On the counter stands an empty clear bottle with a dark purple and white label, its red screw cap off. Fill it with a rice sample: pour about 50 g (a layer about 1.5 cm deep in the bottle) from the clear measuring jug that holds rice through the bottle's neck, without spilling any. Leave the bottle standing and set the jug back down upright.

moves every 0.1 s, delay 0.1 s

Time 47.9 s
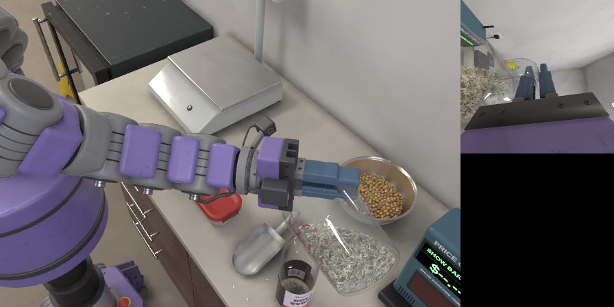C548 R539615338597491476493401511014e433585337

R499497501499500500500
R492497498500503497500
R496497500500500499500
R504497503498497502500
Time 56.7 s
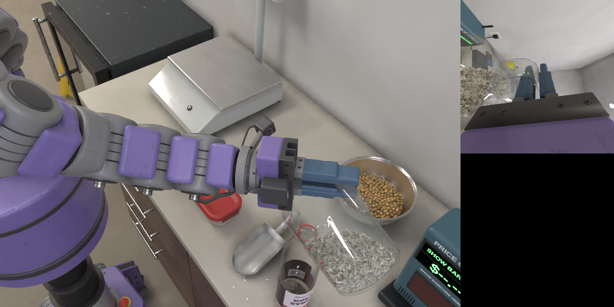C548 R539614339597491477494401513014e433585337

hold
hold
hold
hold
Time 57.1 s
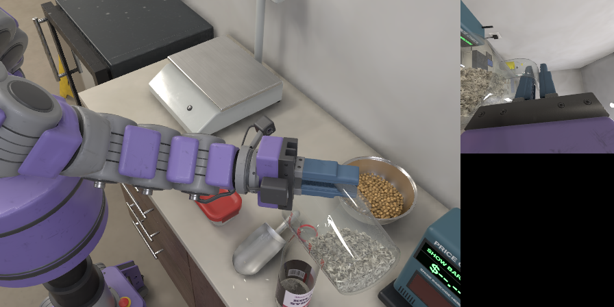C548 R539614339597491477494401512014e433585337

hold
hold
R497498500
R497498500500501499500
R501498502499499500500
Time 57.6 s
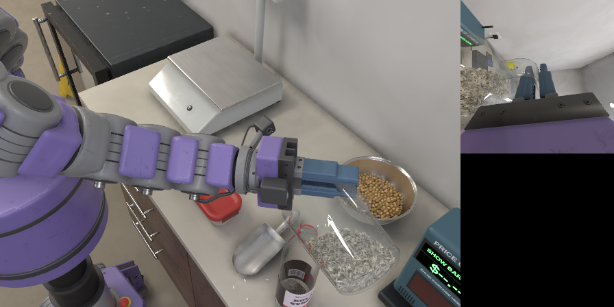C548 R539614339597491477494401512014e433585337

R504498504498497502500
R498497500499500500500
R491496496501504496500
R496497499500501499500
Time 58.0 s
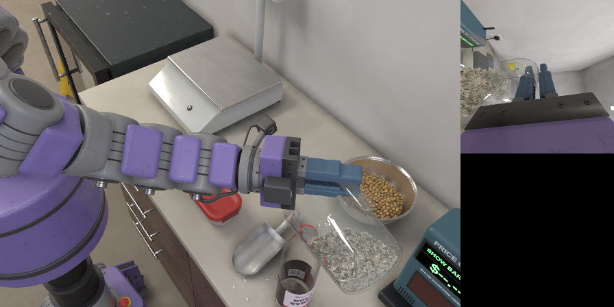C548 R540615340597492478495401513014e433584337

R504499504498496503500
R500498502499499500500
R492497497500504496500
R496497499500501499500
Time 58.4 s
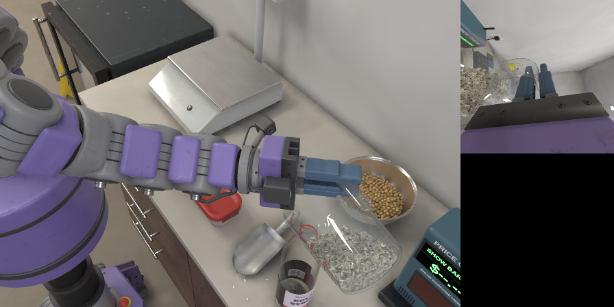C548 R540615340597492478494401513014e433585337

R504498504498496503500
R500497502499499500500
R493497497501504496500
R496498499500501499500
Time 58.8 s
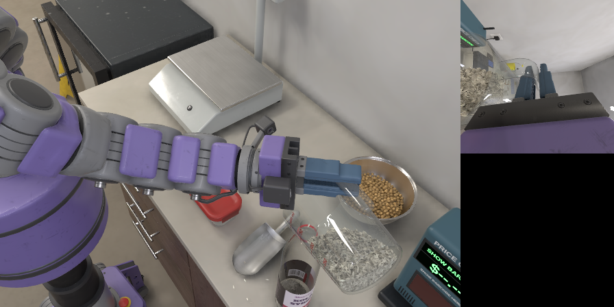C548 R540614340597492478494401513014e433584337

R504498504498496503500
R500497502499499500500
R492497497500504496500
R496498499499501499500
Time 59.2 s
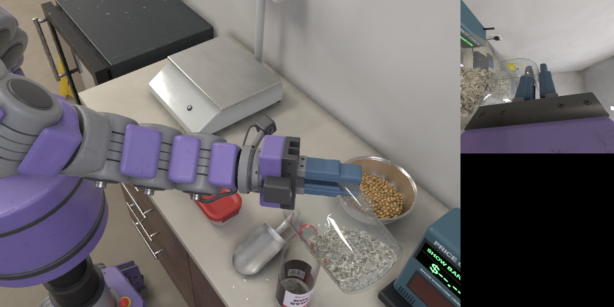C548 R540614340597491478494401513014e433585337

R504498503498496503500
R500497502500499500500
R492496498501504496500
R496497500499501499500
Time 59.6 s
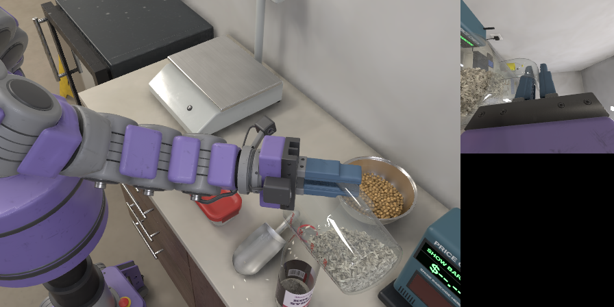C548 R540614340597491478494401513014e433585337

R504498503498496502500
R500498501499499500500e504496501
R493497497500504497500e503503501
R497497500500501499500e501501500
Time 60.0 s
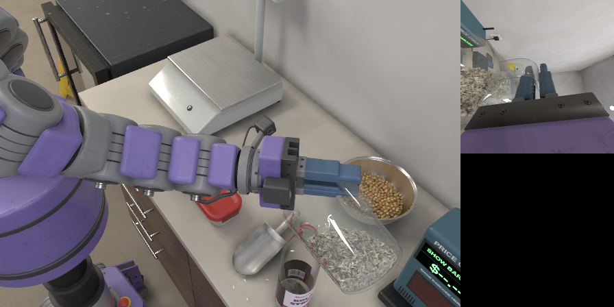C548 R540614340597491479494401513014e434584337

R504498504499497502500
R499498502499499500500
R492497497500503496500
R494497497500502498500
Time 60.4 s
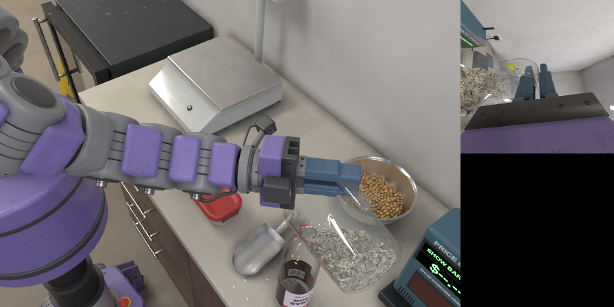C548 R540615340597491478494401513014e434584337

R500498502499499501500
R501497503
hold
hold
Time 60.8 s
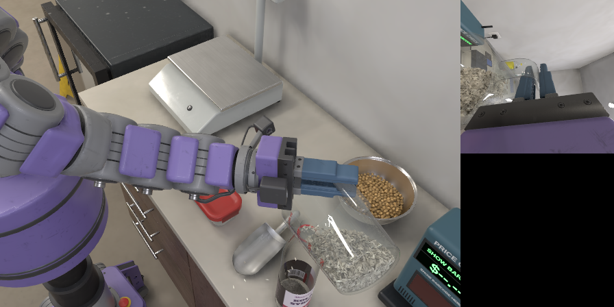C548 R539614340597490477493401513014e434584337

hold
hold
hold
hold
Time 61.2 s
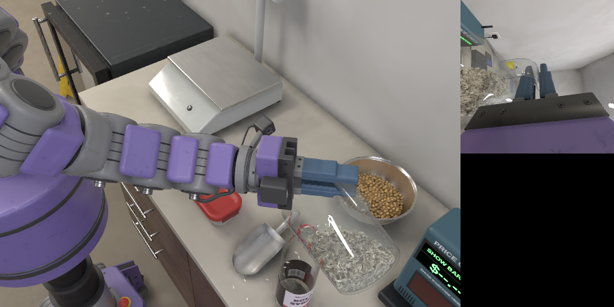C548 R539614339597490477493401513014e434584337

hold
hold
hold
hold
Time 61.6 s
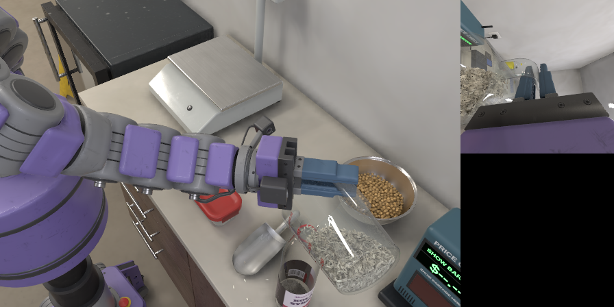C548 R539614339597490477493401513014e434584337

hold
hold
hold
hold
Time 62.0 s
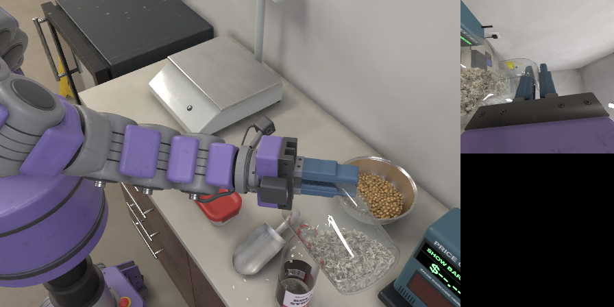C548 R539614339597491477493401513014e434584337

hold
hold
hold
hold
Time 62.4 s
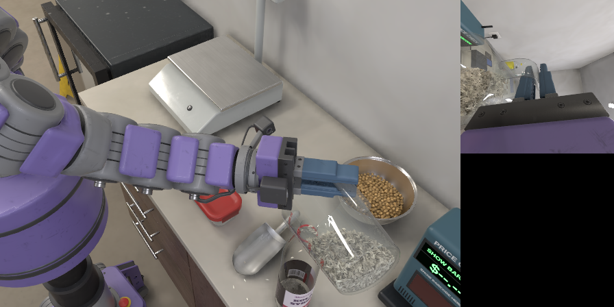C548 R539614339597490477493401513014e434584337

hold
hold
hold
hold
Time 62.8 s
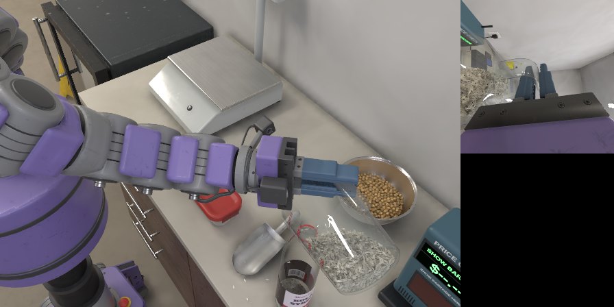C548 R539614339597491477493401513014e434584337

hold
hold
hold
hold
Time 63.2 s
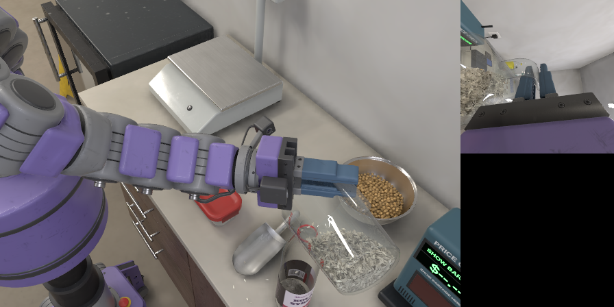C548 R539614339597490477493401513014e434584337

hold
hold
hold
hold
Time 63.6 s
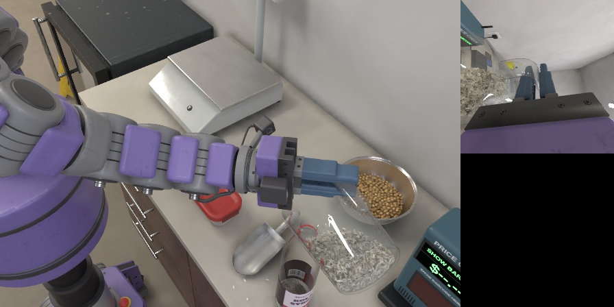C548 R539614339597490477493401513014e434584337

hold
hold
hold
hold
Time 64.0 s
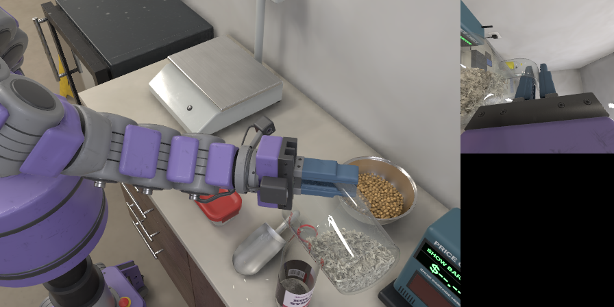C548 R539614339597490477493401513014e434584337

hold
R501497494503500502500
R504497487508500503500
R506495481511500504500e497490498
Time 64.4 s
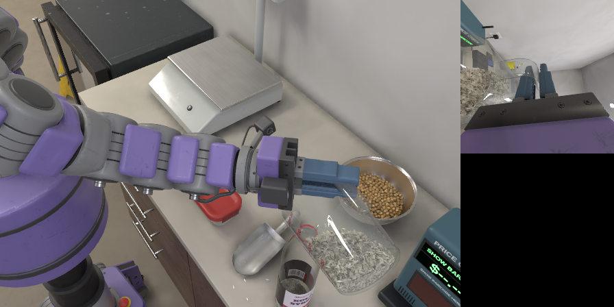C548 R540615339597493477495401511014e433584337

R508493479514500506500e500480501
R509481480514500506500e501469505
R507468486513500506500e499465507
R504462503513498506500e495465511
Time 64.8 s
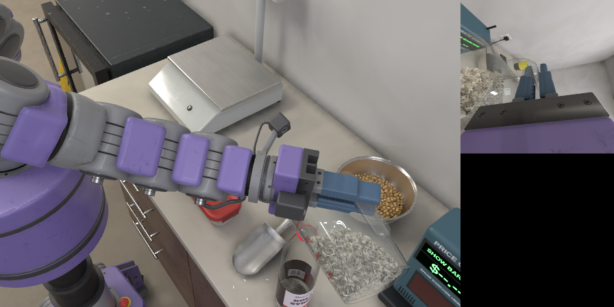C548 R544611330597505478503401490014e432576337

R501464524514496505500e496467515
R500473539514495505500e499472518
R500482548514493506500
R500491551514493507500
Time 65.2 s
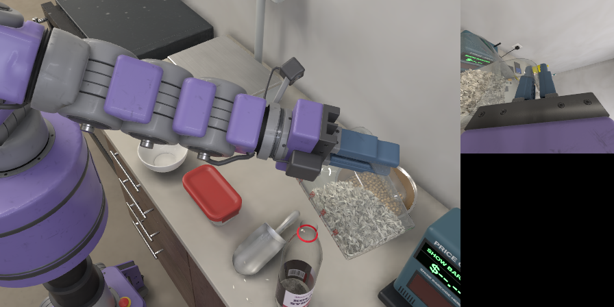C548 R546598338597519486514406469014e430560344

R500496551514493507500
R501506551514493508500
R501513548514494509500
R500520546514494509500
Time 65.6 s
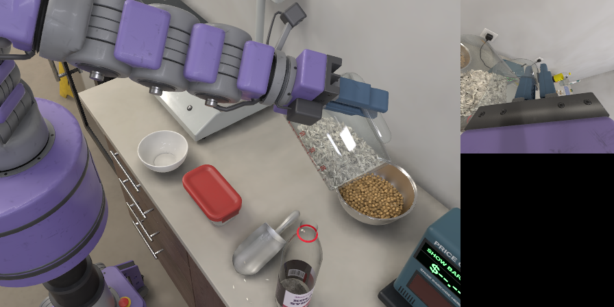C548 R547597360595531501528417451014e432552353

R500525544514495509500
R500530543514495510500
R499532543514495510500
R498533541513495510500
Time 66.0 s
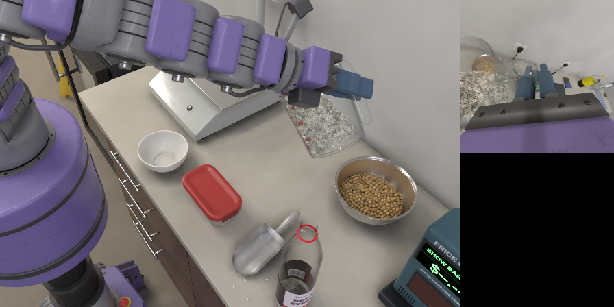C548 R548609380589543517543435438014e440555357

R497534540513495510500
R496535539513496510500
R496536538512496510500
R496536537511496510500
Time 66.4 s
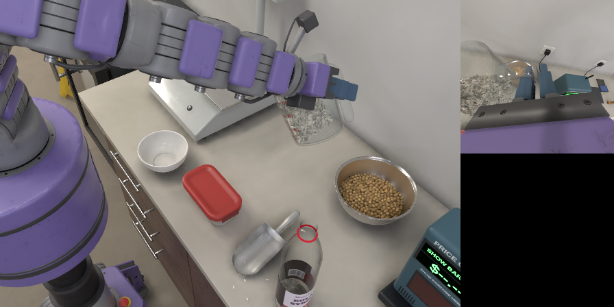C548 R548625398580550532556455430014e449564360

R495536536510497510500
R494537536510497510500
R493537537510496510500
R492537535509496509500
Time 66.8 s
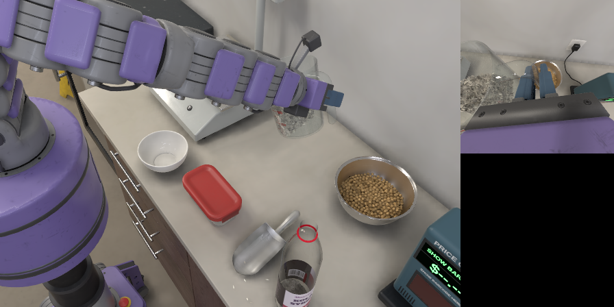C548 R548642415571555545565476428014e457576364

R492539533508497509500
R493539532508497509500
R493539532508497508500
R493542527506497507500
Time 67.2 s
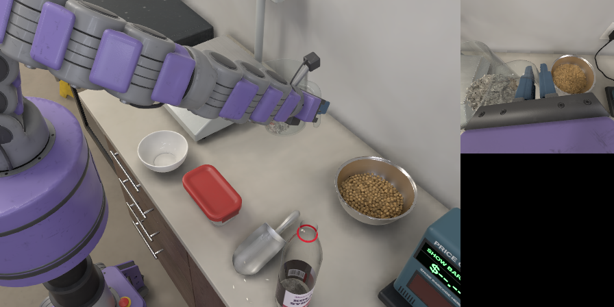C548 R546660430560557556571494430014e465589371

R493543523505497506500
R494545518505498506500
R495547514504498505500
R496547511502499503500e522531524
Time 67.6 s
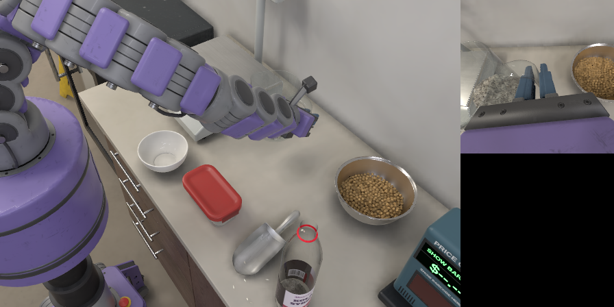C548 R544681441553557563574506433014e473602381

R496545509502499503500e523530522
R495542507502499503500e522531521
R496537506502499502500e518529518
R496530503e515525513
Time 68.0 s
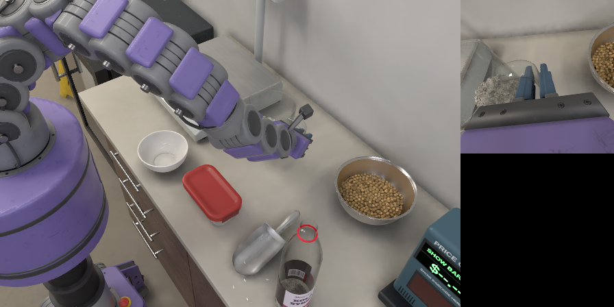C548 R544702445550557565574510434014e482616391

R496523501e511519509
R497515500
R497510500
hold
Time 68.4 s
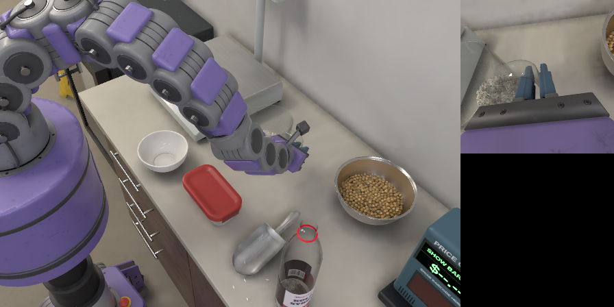C548 R543714446550557566574511434014e486626396

R498500499501500501522
hold
hold
hold
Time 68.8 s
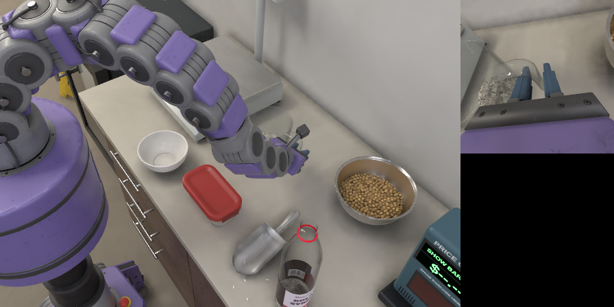C548 R543716446549556567574513434029e486627396

hold
hold
hold
R492492491499500499500
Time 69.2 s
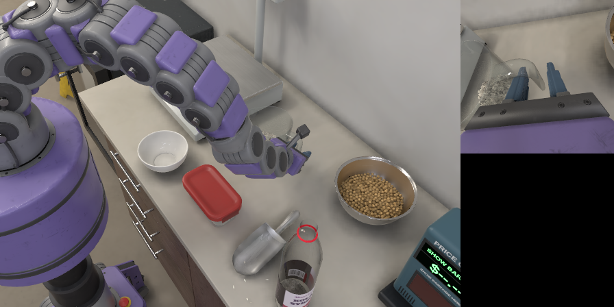C548 R543716446549556567574513434036e486627396

R486485482499500499507
R482475476e492478461
R478471473500500501524
R478466471
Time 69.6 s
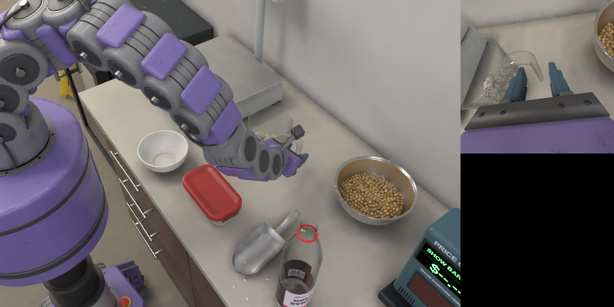C548 R539710440550556566574512434043e483621385

R479464474501499500518
R484469480
R488478486
R493488494
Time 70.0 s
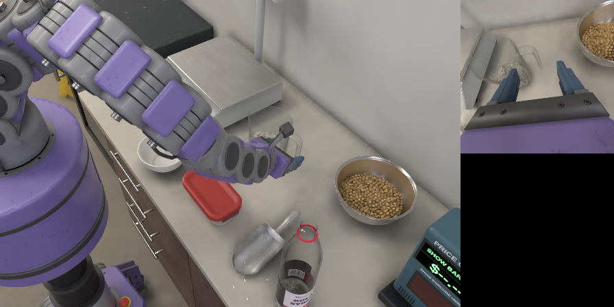C548 R531696428550556566574512434070e474610367

hold
hold
hold
hold
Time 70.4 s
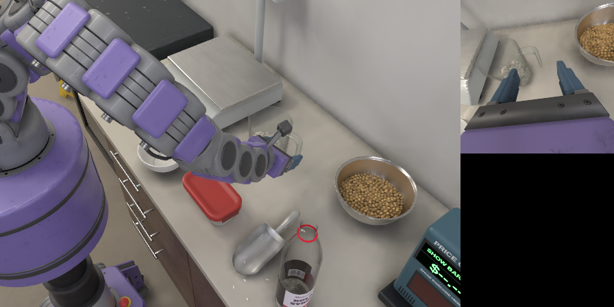C548 R529694427549556566574512434070e472608365

hold
hold
hold
R498498500
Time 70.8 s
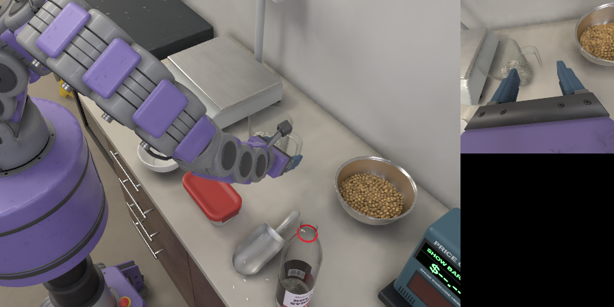C548 R529694427549556566574512434070e472608365

hold
hold
hold
hold
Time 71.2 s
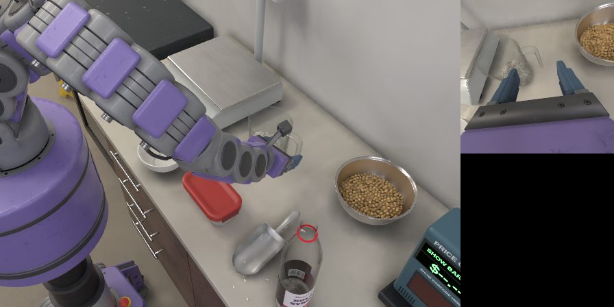C548 R529694427549556566574512434070e472608364

done
